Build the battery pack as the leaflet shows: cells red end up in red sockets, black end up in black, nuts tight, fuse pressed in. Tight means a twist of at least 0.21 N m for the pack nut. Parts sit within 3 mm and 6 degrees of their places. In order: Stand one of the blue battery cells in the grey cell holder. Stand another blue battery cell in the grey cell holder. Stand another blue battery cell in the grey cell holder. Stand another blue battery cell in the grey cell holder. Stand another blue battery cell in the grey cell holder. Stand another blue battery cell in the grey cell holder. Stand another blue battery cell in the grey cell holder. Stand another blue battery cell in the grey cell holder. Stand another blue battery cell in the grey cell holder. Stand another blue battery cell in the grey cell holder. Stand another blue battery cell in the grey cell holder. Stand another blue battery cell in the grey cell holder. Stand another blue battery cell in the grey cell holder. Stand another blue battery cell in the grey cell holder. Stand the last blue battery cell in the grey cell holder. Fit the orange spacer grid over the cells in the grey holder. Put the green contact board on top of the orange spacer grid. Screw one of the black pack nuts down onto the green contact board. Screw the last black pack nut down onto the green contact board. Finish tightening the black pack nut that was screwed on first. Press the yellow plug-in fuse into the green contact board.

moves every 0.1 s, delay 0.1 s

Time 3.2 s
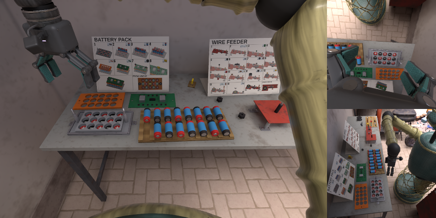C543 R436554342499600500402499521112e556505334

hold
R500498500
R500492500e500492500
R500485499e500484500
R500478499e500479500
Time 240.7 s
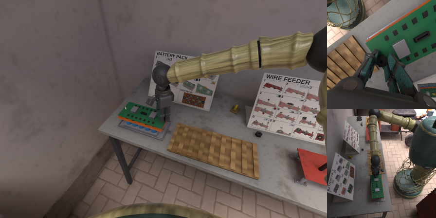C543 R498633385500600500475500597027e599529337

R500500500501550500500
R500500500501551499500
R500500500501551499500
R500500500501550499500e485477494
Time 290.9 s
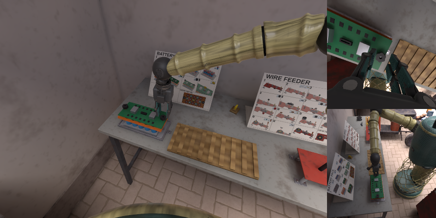C543 R499626385500600500596500474037e596520334

R497511499501497499500
R497513499501497500500
R499512499
R500511499
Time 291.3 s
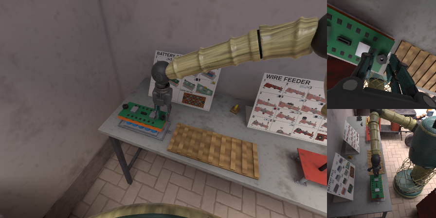C543 R498631385500600501597500477037e595522336

R500509500
hold
hold
R500499499500500500473
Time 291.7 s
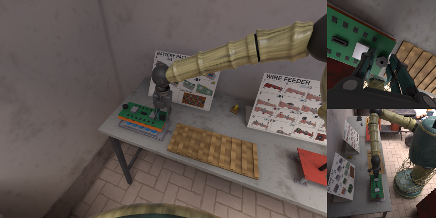C543 R498633385500600501597500477037e595523336

hold
hold
hold
R499500501500502500500
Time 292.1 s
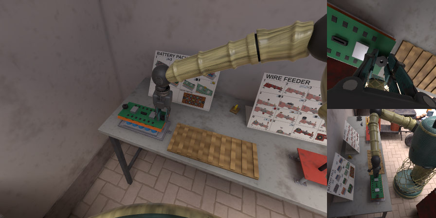C543 R498633385500600500597500477027e595523336

R499500501500510500500
R499500500500518500500
R499500500500523500500
R499500500500525500500
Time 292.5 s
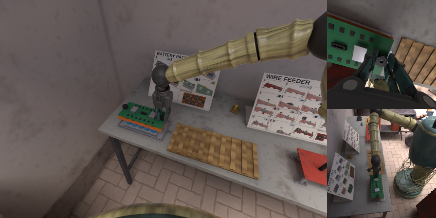C543 R498633385500600500590500457027e593521336

R499500500500525500500
R499500500501523500500
R500500500501515500500
hold
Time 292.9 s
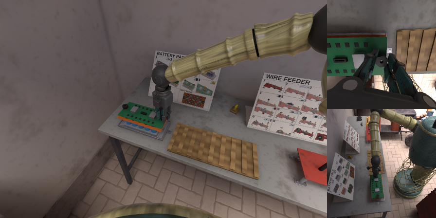C543 R498633385500600500574500433027e591518335

hold
R499500500500502500510
hold
hold
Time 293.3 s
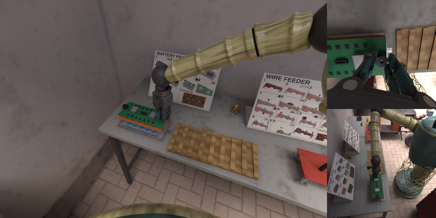C543 R498633385500600500573500432037e590517335

hold
R501496500500500500495
R504481501
R509467503
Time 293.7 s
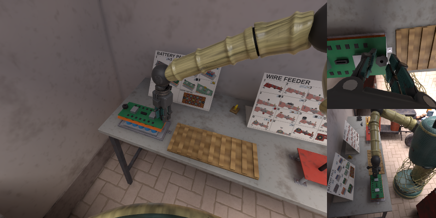C543 R499630385500600500573500432032e592516334

R521466507
R535476512
R547488517
R553496519500499500500
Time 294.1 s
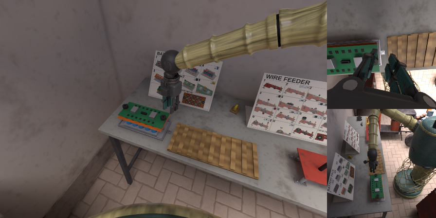C543 R510620389500600500573500432032e599512329

R556500520e537512487
R558500519
R558500519
R556500520500499500500
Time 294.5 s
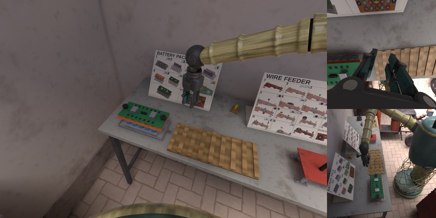C543 R538619399500600501574501432032e619517321

R556501520
R557500520
R557500519500500499500
R557499519500499499500
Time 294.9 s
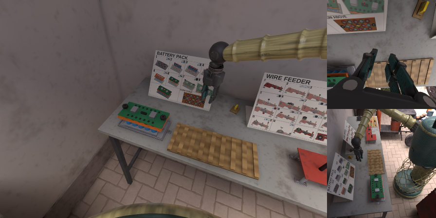C543 R563619407500600500574500433032e630521316

R556500520
R556500520
R557500519
R555501519500499500500
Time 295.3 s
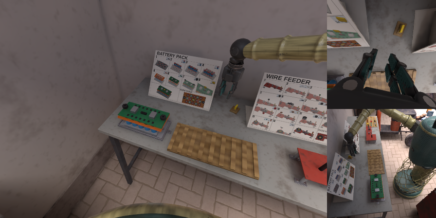C543 R585619415500600500575500434032e636525313

R552508519
R547516517
R536527513
R523534508
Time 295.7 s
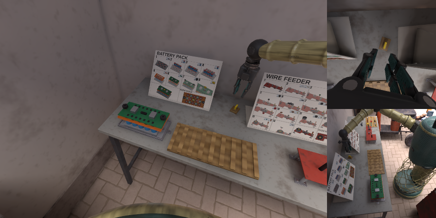C543 R609626423499600499575500434032e641535312

R510537504
R502535501
R499525500
R499514499
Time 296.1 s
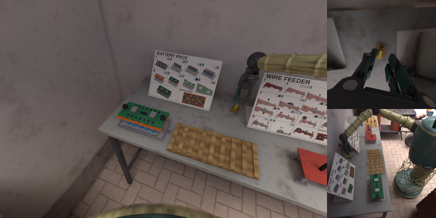C543 R612640424499600499575500434032e641542315

R499505500
R499502500
hold
hold
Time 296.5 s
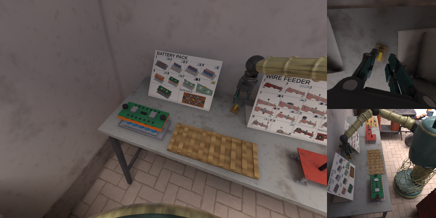C543 R611642424500600500575500434032e641543315

R498499500
R499499499
hold
hold
hold
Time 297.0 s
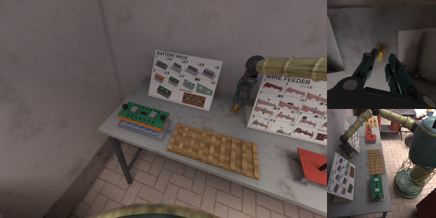C543 R611642424500600500575500434032e641542315

hold
hold
R499499501
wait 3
R498504500
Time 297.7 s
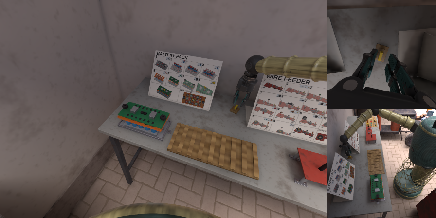C543 R611642424500600500575500434032e641542315

R497509501500500499500
R497512502
R497512502
R498512501
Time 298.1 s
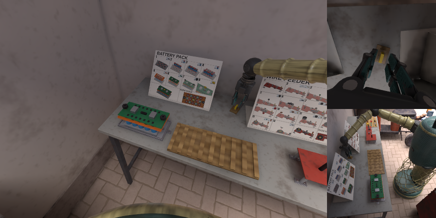C543 R610646425500600500575500434032e640544317

R499511500
R499509499
R499506499
R500503500
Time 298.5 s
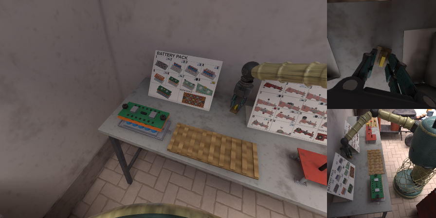C543 R610651425500600500575500434032e639547318

hold
hold
R499499500500500500468
hold
hold
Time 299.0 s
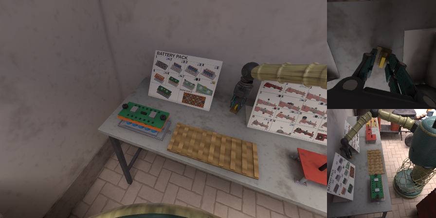C543 R610651425500600500575500434029e639547318

hold
hold
hold
hold
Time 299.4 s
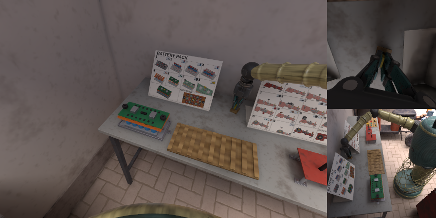C543 R610651425500600500575500434008e639547318

hold
R500496499
R500490499
R499476500
R497463500500499500500
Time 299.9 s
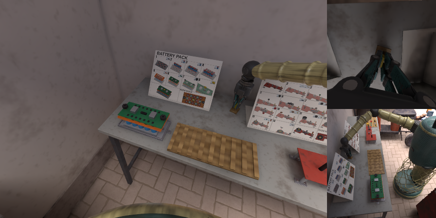C543 R610646425500600500575500434008e639544317

R491449498500497500500
R482443496500493500500
R467447493499487500500
R453458491499482500500
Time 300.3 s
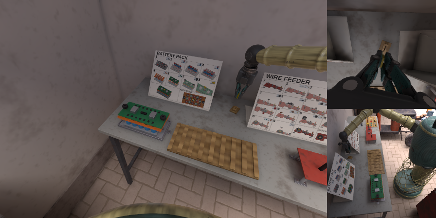C543 R605626424500600501580500441008e640536314

R443474489499478500500
R439488488499476500500e487493509
R439497487499476500500
R439500487500476501500
